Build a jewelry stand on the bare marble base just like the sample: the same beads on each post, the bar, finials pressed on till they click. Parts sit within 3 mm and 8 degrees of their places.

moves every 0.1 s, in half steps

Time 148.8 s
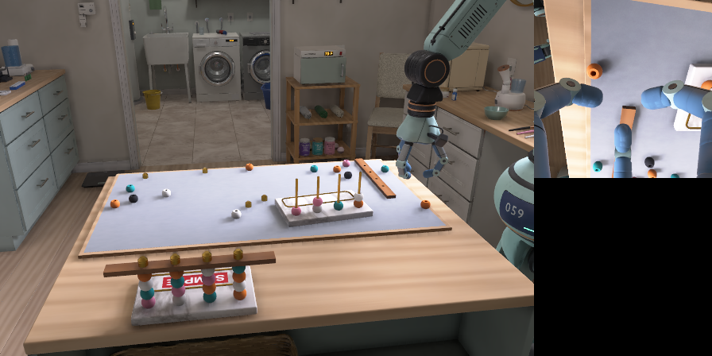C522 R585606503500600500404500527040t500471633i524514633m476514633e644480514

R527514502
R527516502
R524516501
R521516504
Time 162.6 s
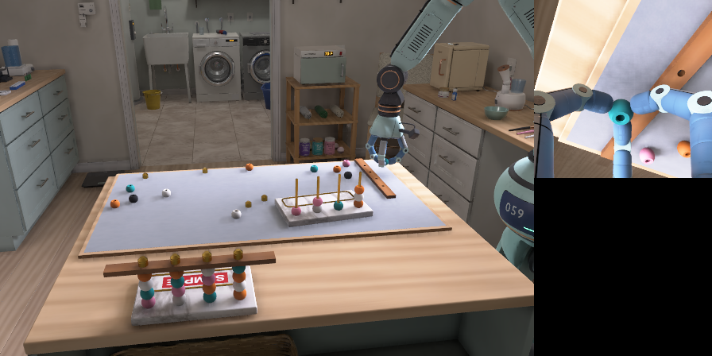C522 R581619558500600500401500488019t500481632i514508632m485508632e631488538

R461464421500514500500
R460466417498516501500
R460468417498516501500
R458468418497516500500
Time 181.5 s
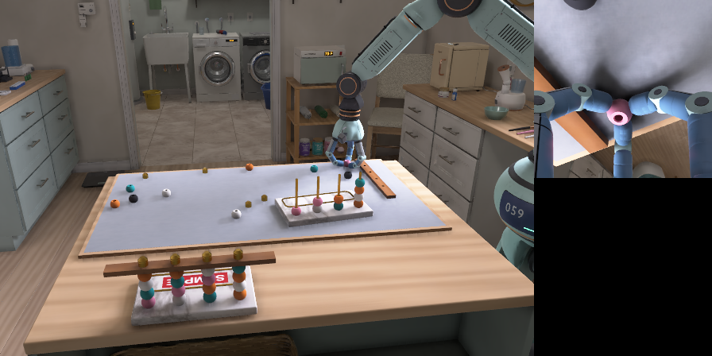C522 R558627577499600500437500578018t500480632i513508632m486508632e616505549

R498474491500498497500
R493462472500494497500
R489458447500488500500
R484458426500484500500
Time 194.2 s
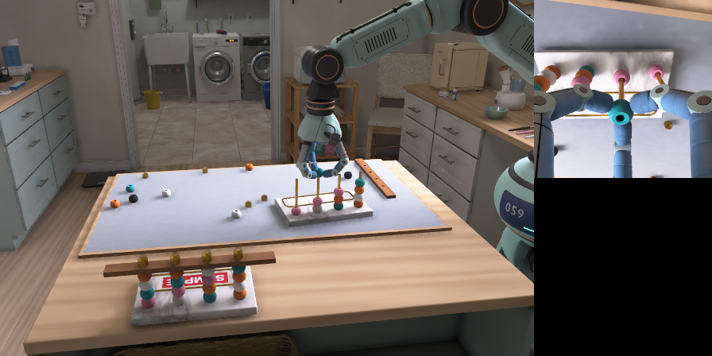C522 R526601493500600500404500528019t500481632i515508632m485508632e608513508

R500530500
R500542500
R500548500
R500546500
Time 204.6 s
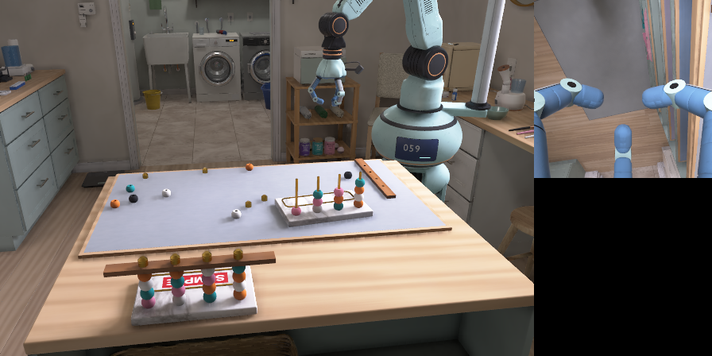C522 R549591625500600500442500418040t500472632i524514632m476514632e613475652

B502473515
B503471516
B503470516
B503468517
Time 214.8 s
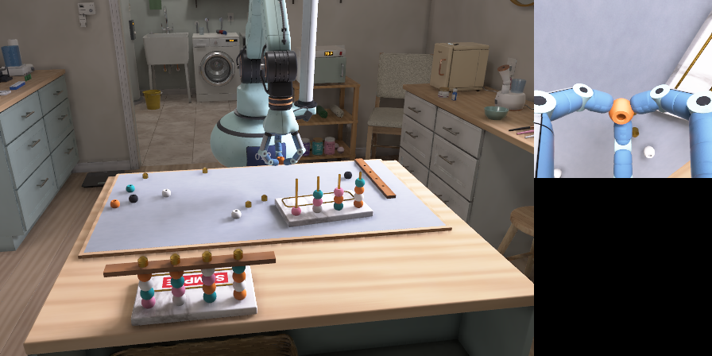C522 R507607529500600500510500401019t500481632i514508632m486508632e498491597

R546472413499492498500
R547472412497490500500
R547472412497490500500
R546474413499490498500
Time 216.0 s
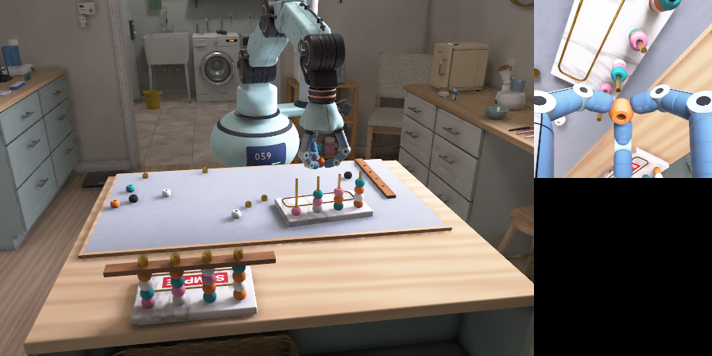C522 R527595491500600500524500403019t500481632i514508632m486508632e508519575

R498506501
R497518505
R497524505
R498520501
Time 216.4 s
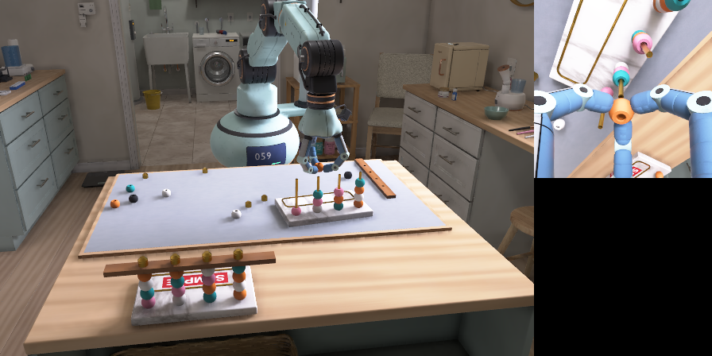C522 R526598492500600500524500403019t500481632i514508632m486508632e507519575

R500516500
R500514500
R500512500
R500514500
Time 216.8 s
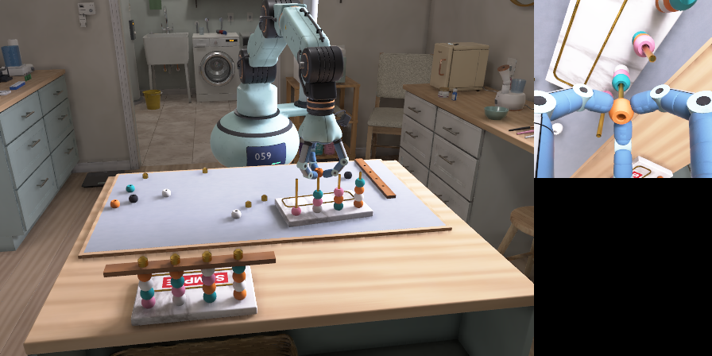C522 R526601492500600500524500403019t500481632i514508632m486508632e508520575

R500518500
R500522500
R500526500
R500528500
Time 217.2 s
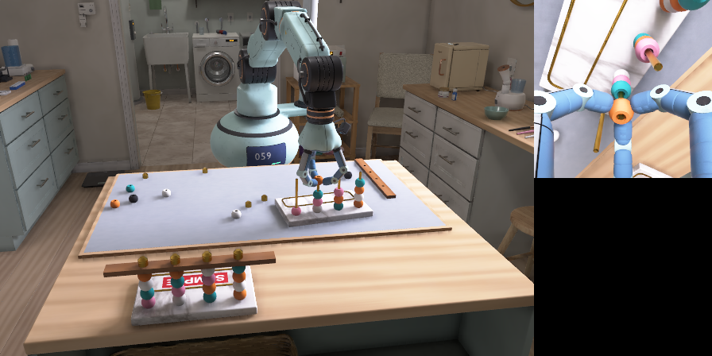C522 R526606492500600500524500403019t500481632i514508632m486508632e508521574

R500524500
R500518500
R500510500
hold
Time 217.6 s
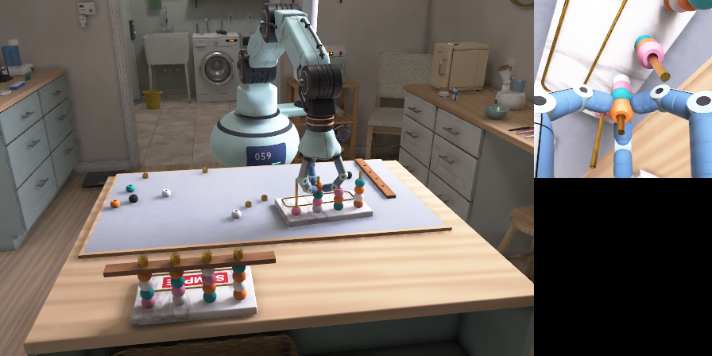C522 R526610492500600500524500403019t500481632i514508632m486508632e508523574

Ri498497499m503497498
hold
hold
Rt500501499i498499499m501499499
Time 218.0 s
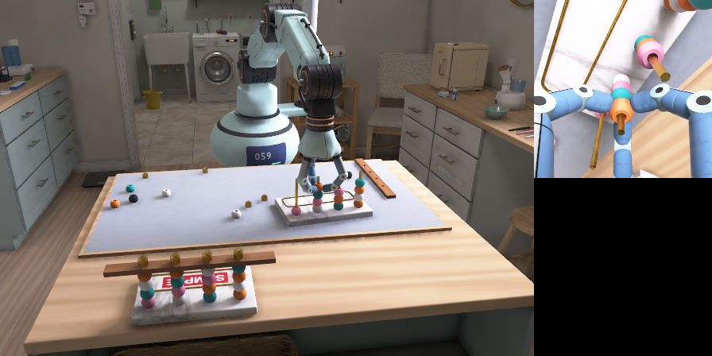C522 R526610492500600500524500403019t500481632i515507633m486508632e508522574

Rt500501500i499500500m500501500
Rt500498500i502501500m498501500
Rt500496500i504502500m496502500
Rt500490500i510506499m490505500
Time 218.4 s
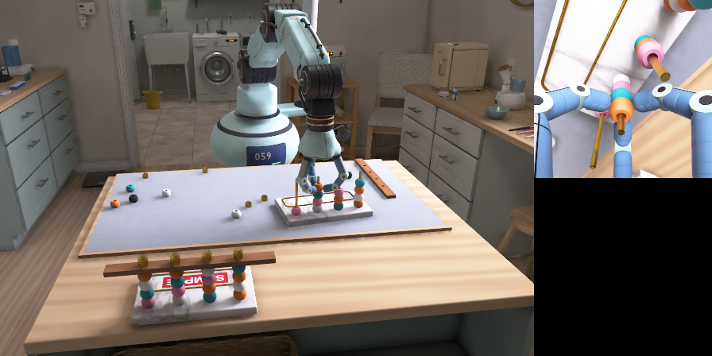C522 R526610492500600500524500403025t500478633i517509633m483510632e508522574

Rt500492500
Rt500496500i506504500m494504500
Ri502502500
R500484500
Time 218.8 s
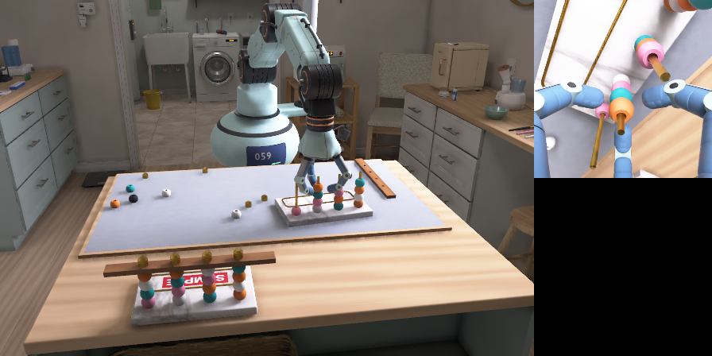C522 R526610492500600500524500403041t500472633i524514632m476514632e508522574

R498458501
R484436505
R460428514
R436438523
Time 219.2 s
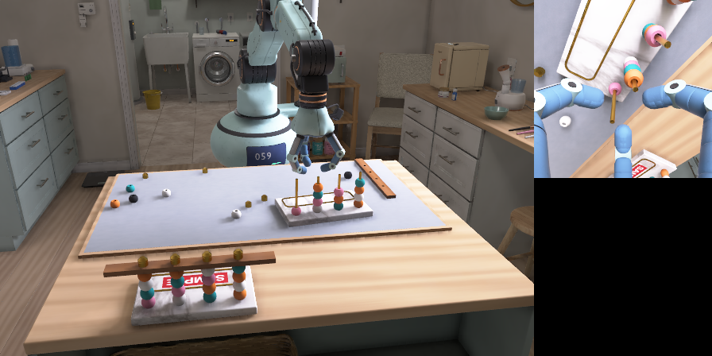C522 R520596494500600499524499403041t500472633i524514632m476514632e505515577

R414462530
R401482533
R399494534
R396498536
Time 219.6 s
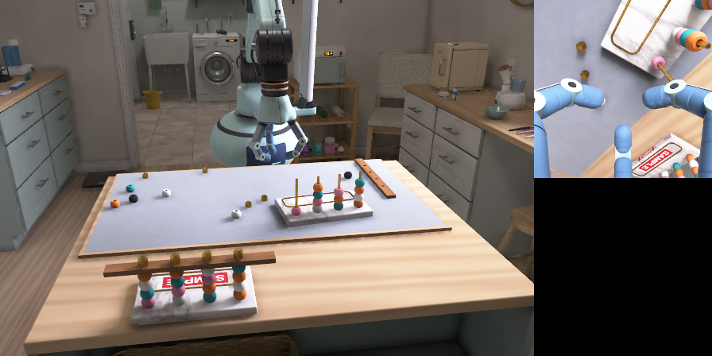C522 R499592501501600500524499403041t500472633i524514632m476514632e496504583

R396500536
R398500535
R398500535
R399500534
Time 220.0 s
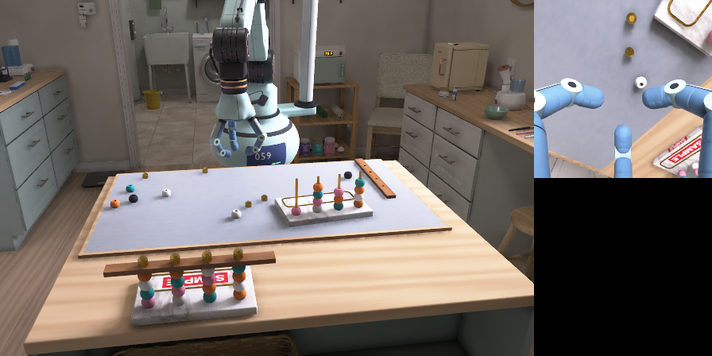C522 R476592509501600500524499403041t500472633i524514632m476514632e486498589

R396500534
R398500535
R398500535
R399500534
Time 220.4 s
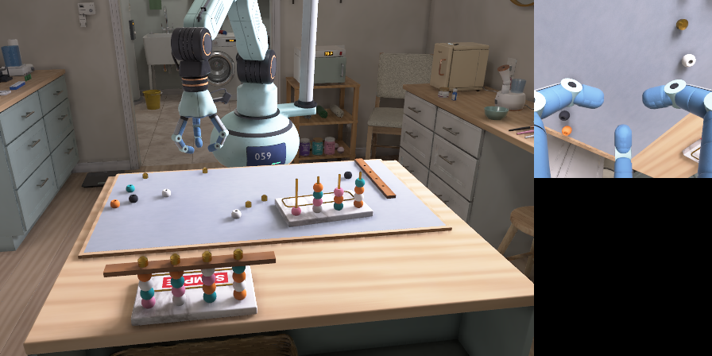C522 R453592517501600500524499403041t500472633i524514632m476514632e476495593

R399500534
R398502535
R398504535
R398510535
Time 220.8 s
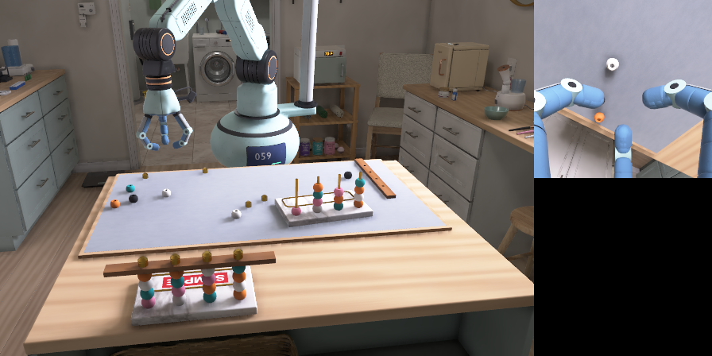C522 R431593525501600500524499403041t500472633i524514632m476514632e466495596

R401516533500500503500
R404530533
R412550531
R427566524
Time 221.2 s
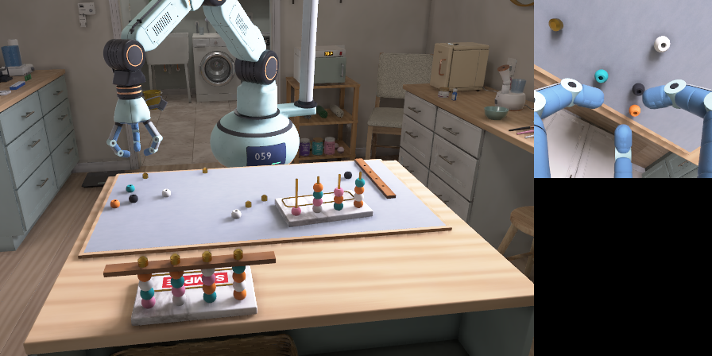C522 R411601531501600500524499403041t500472633i524514632m476514632e456499596

R445580518
R467578510
R485566504
R494544502
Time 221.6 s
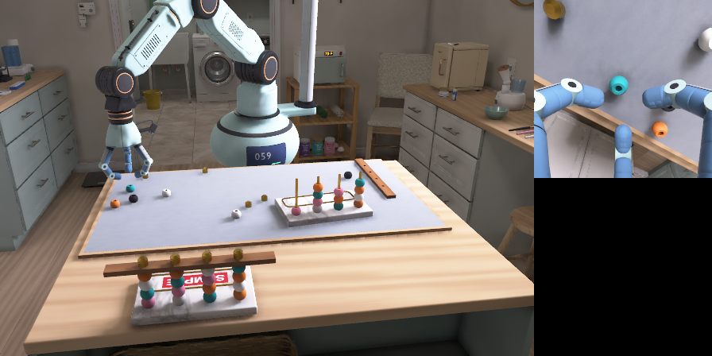C522 R405617533501600500524500403041t500472633i524514632m476514632e449507592

R498520501
hold
hold
hold
R502514503
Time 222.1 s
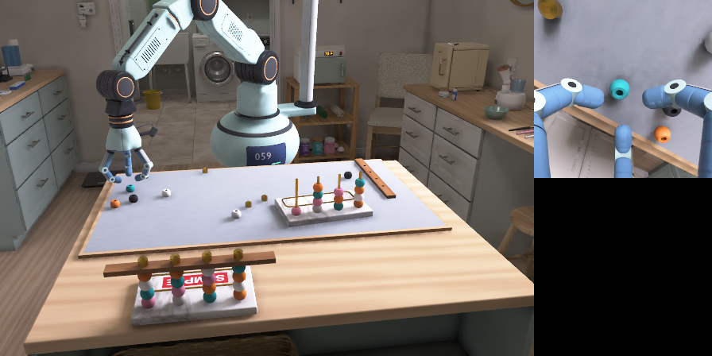C522 R404618533500600499524499403041t500472633i524514632m476514632e448508592

R502528506501500502500
R501534504
R500532500
R500524500
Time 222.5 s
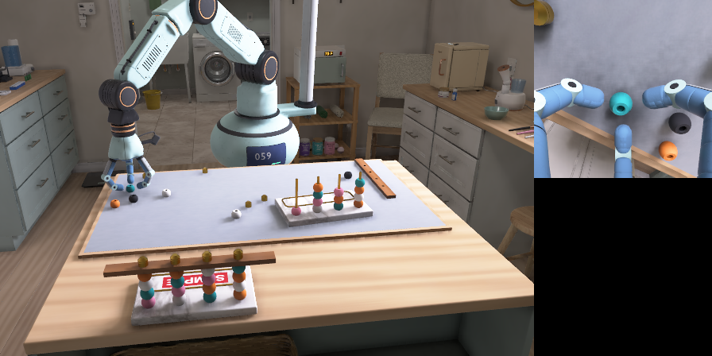C522 R405625534500600500524500403041t500472633i524514632m476514632e447511590

R500516500
R500508500
hold
R500500500
hold
Rt500506500i496498500m504497500
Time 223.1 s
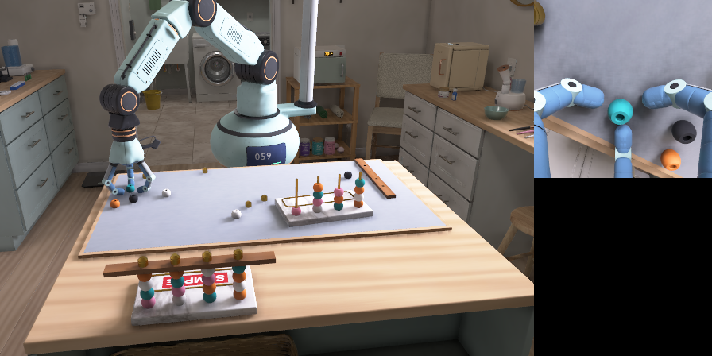C522 R405627534500600500524500403041t500472633i524514632m476514632e447512589

hold
Rt500505500i496498500m504498500
Rt500503500i496497500m504498500
Rt500502500i496497500m504498500
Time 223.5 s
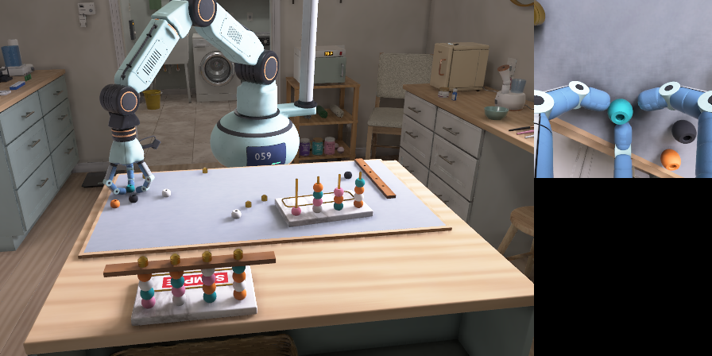C522 R405627534500600500524500403030t500478633i520512632m480512632e447512589

Rt500503500i496497500m504498500
Rt500503500i496498500m504498500
Rt500504500i496498500m504498500
Rt500504500i496498500m504497500
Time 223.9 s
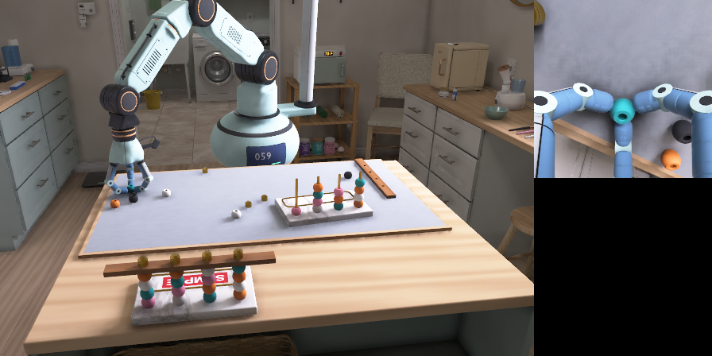C522 R405627534500600500524500403021t500481633i516509633m484509633e447512589

Rt500500499i499500499m501499499
Rt500501498i497498497m503498497
hold
Rt500503498i496498498m504498498
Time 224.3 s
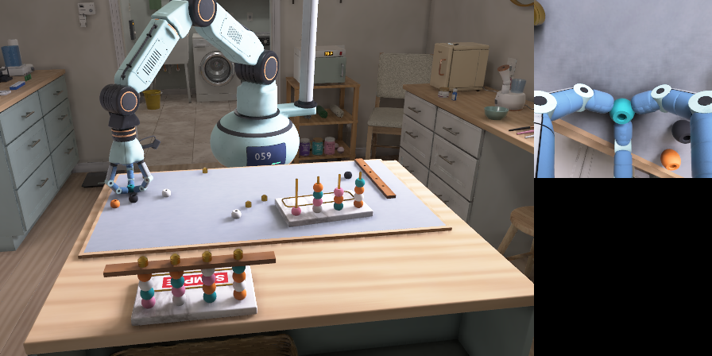C522 R405627534500600500524500403019t500482632i515508632m485509632e447512589

Rt500503499
R500498500i497498499
R504484499
R513468494
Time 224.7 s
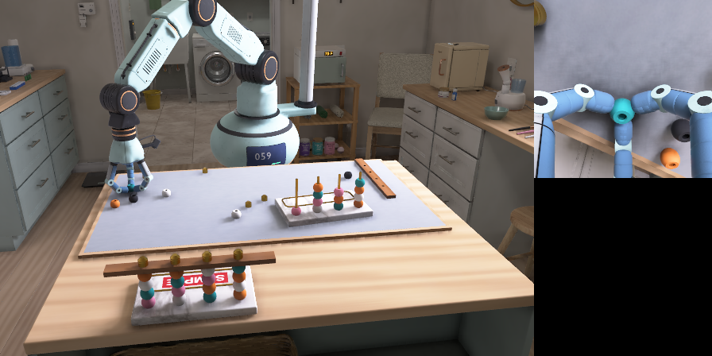C522 R405626534500600500524500403019t500482632i515508632m485509632e447511590

R538460483
R563462473500500497500
R581470467
R590476462
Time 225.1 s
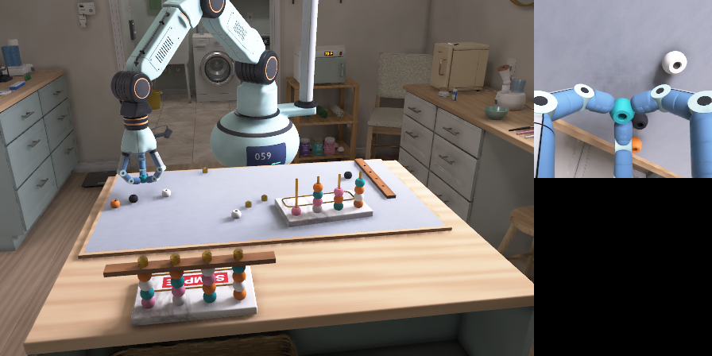C522 R417618529500600500524500403019t500482633i515508632m486509632e455506590

R595478458500500500500
R596476460
R596476460
R594478461
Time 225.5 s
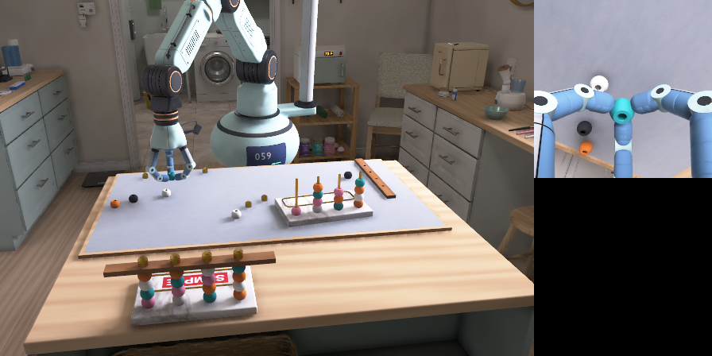C522 R438613520500600500524500403019t500482633i515508632m486509632e466503588

R596478460
R595478458
R596476460
R596478460
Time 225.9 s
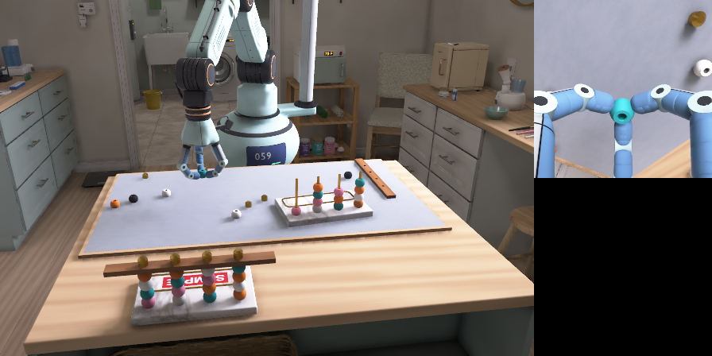C522 R459608511500600500524500403019t500482633i515508632m486509632e477503585

R595478458
R596478460
R596478460
R597476459
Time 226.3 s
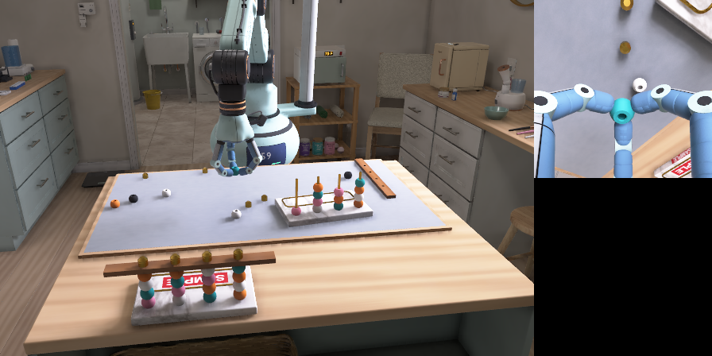C522 R480603502500600500524500403019t500482633i515508632m486509632e486506582

R596478460
R594478461
R591478461
R584480464
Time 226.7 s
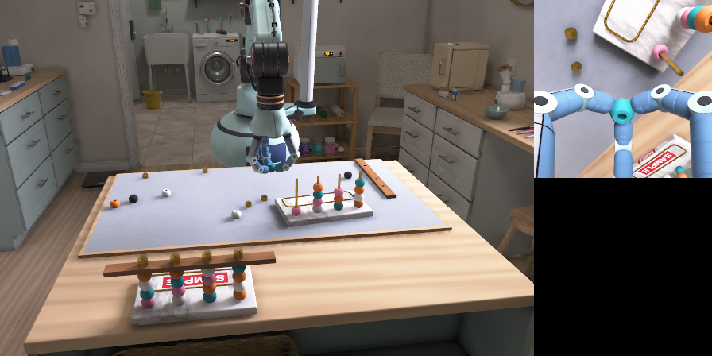C522 R501598494500600500524501403019t500482633i515508632m486509632e496513577

R569484471
R549488479
R527494489
R508498497
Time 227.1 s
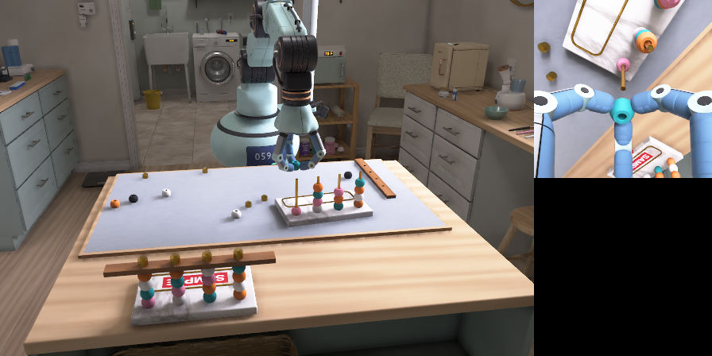C522 R513595489500600500524500403019t500482633i515508632m486509632e501520574

hold
hold
R501512502
R505522503m503497498
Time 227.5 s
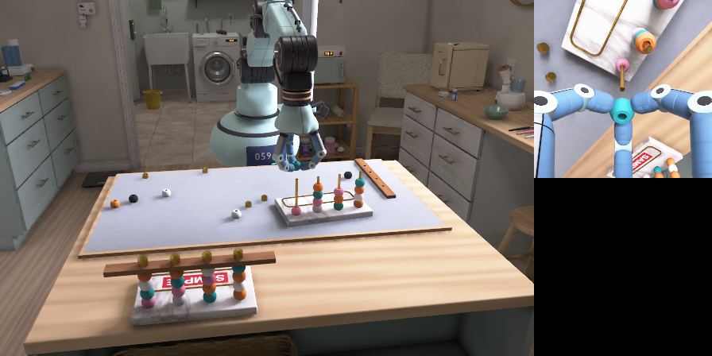C522 R513596489500600500524500403019t500482633i515508632m486509632e501520574

R504522502
R501516502
R498514501
R500512500
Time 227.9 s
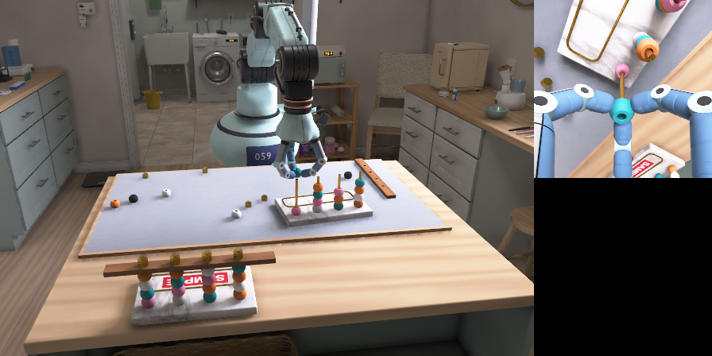C522 R513600489500600500524500403019t500482633i515508632m485508632e502520574

R500512500
R500516500
R500530500
R500542500
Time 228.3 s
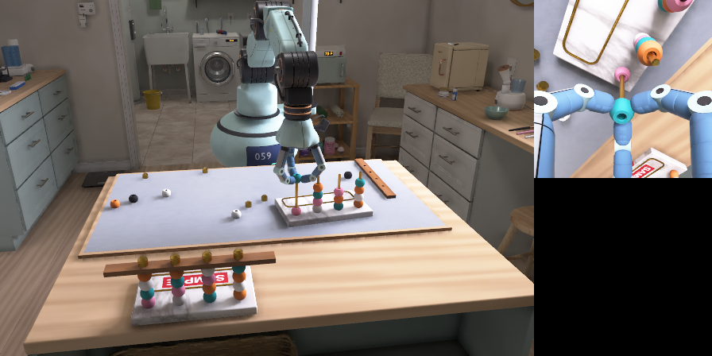C522 R513604489500600500524500403019t500482633i515508632m485508632e502521573

R500546500
R500544500
R500544500
R500544500
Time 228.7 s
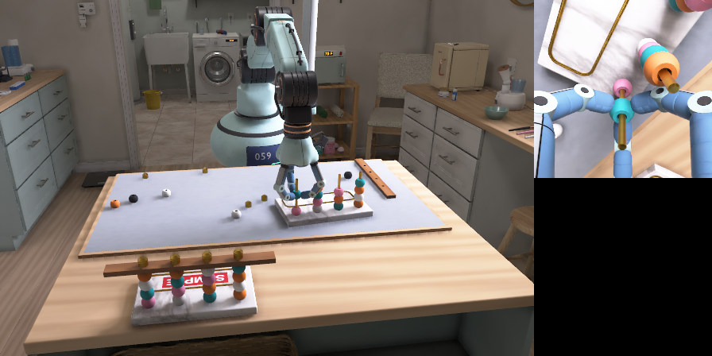C522 R513614489500600500524500403019t500482633i515508632m485508632e502525571

R500530500
R500516500
R500506500
hold
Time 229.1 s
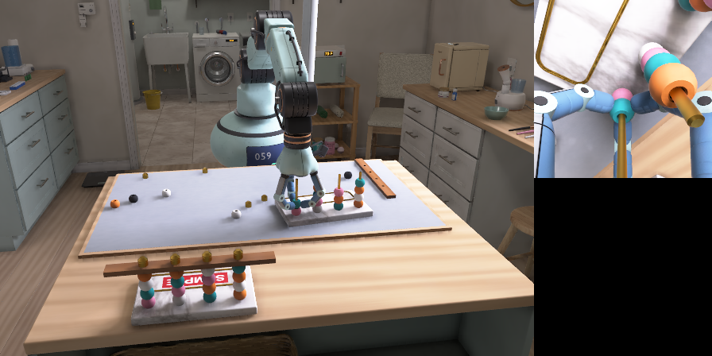C522 R513619489500600500524500403019t500482633i515508632m485508632e502527570

R500500500
hold
Rt500502499i498498499m502498499
Rt500501500i499499500m501499500
Rt500499500i501501500m499501500
Rt500497500i503502500m497502500
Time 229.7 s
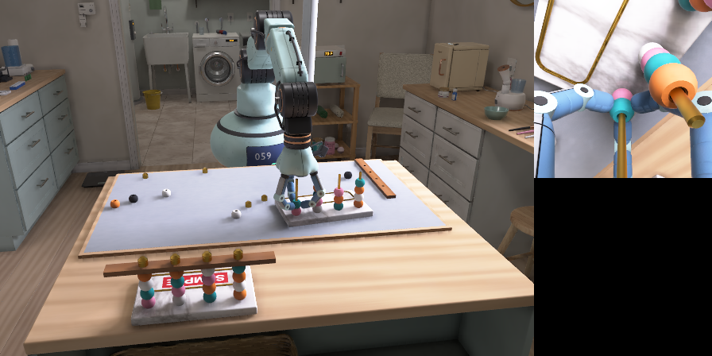C522 R513619489500600500524500403020t500481633i515509633m485509633e502527570

Rt500495500i505503500m496503500
Rt500490500i509505500m491505500
Rt500493500i507504500m493504500
hold
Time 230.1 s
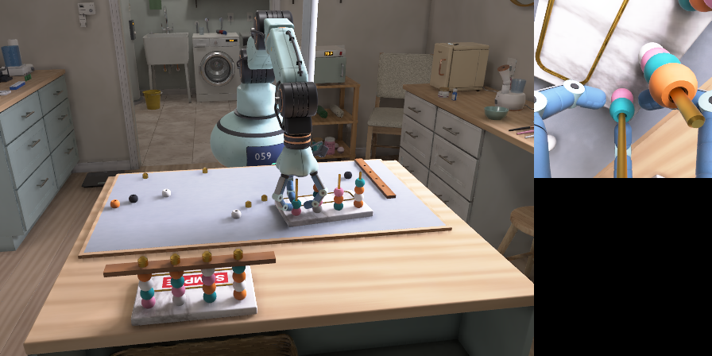C522 R513619489500600500524500403037t500473633i523513633m478513633e502527570

hold
hold
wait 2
R500496500
R500476500
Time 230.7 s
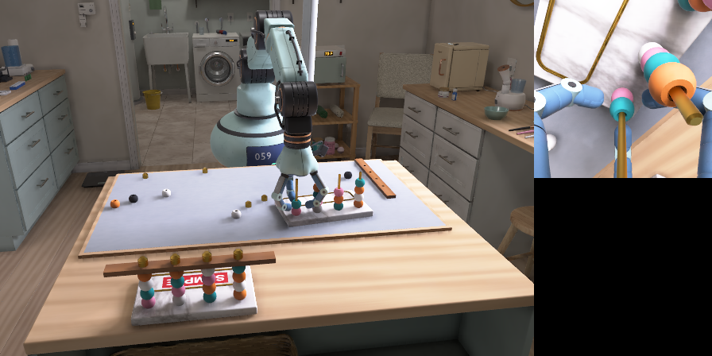C522 R513618489500600500524500403040t500472633i524514633m476514633e502527571

R500452500
R498430501
R494416502
R475416504
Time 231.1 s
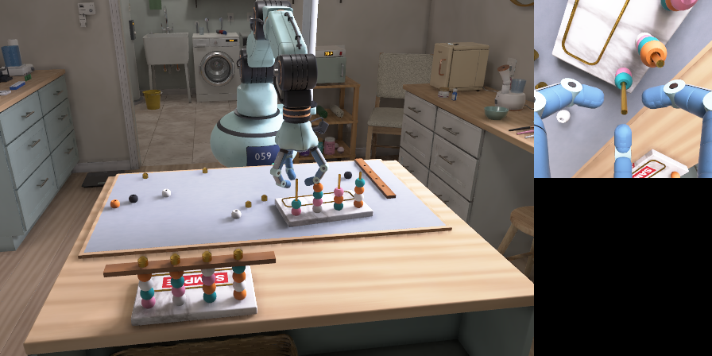C522 R512602489500600500524500403040t500472633i524514633m476514633e501521573

R453426504
R429450507
R412474511
R406502511
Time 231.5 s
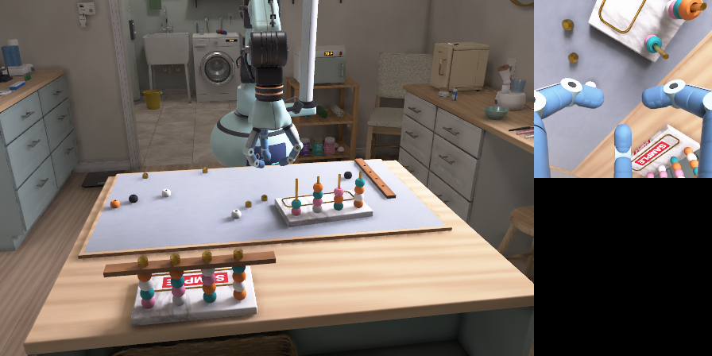C522 R496593491500600500524500403040t500472633i524514633m476514633e494513577

R411522510500500500500
R428548509
R445568505
R464580503
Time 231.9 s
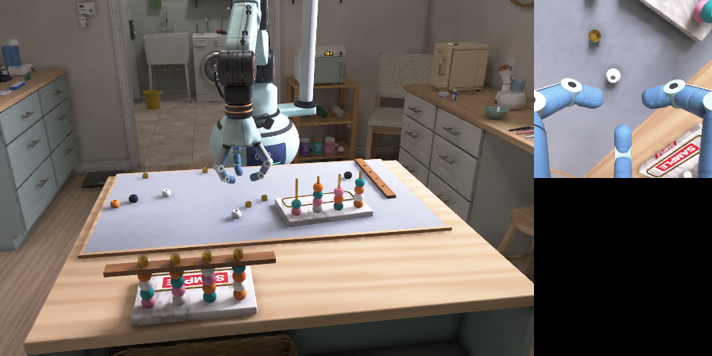C522 R481605493501600500524500403040t500472633i524514633m476514633e487514576

R480578503
R491566502
R497550500
R499526498
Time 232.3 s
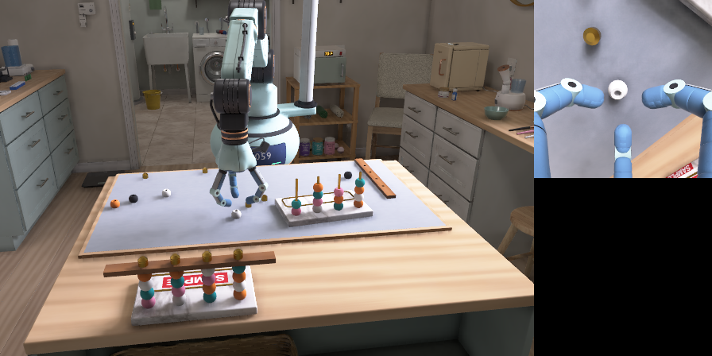C522 R479618493500600500524500403040t500472633i524514633m476514633e485520573

R500508500
hold
hold
R497516502
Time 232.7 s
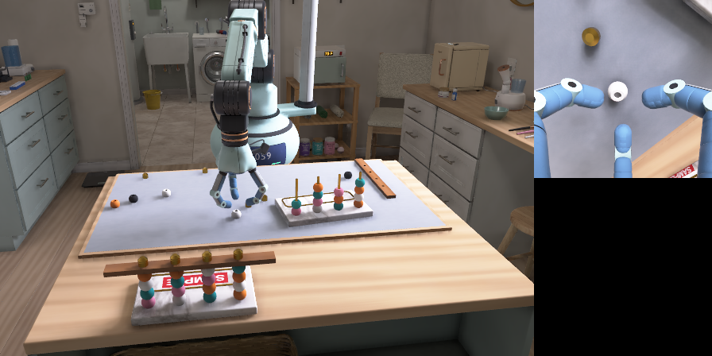C522 R479618493500600500524500403040t500472633i524514633m476514633e485520573

R494532505
R495538504
R497532500
R500524500
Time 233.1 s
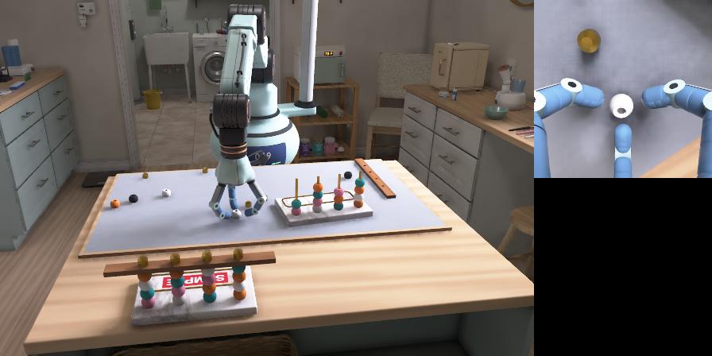C522 R478626494500600500524500403040t500472633i524514633m476514633e484523571

R500516500
hold
R500502500
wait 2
Rt500506500i496498500m504497500
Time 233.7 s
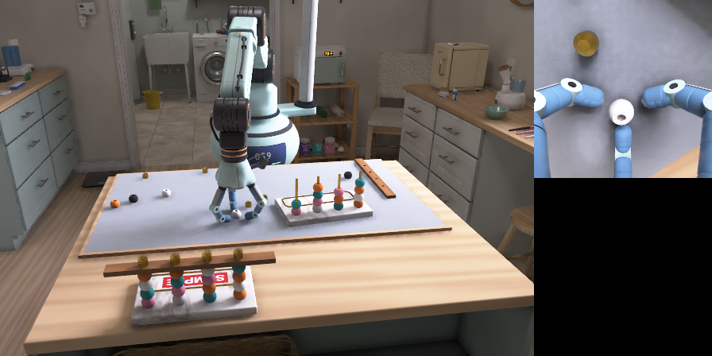C522 R478627494500600500524500403040t500472633i524514633m476514633e485524571

hold
Rt500505500i496498500m504498500
Rt500503500i496497500m505498500
Rt500503500i496497500m505498500
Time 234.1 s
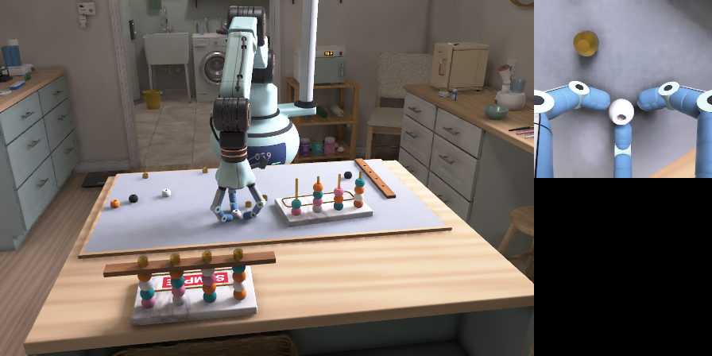C522 R478627494500600500524500403029t500478633i520511633m480511633e485524571

Ri496497500m504497500
Rt500503500i495498500m504497500
Rt500504500i495498500m504497500
Rt500504500i495498500m502499500
